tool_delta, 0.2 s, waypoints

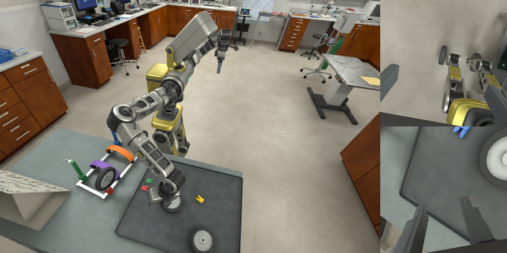R -108 732 322, -39 92 3, 85 35 39, 42. L 222 496 1143, 0 100 0, -23 0 -97, 110. Base. Camera 883, 3 67 74, 100 -5 0

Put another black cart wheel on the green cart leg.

R451546490497479531500 L500500500 B500500500
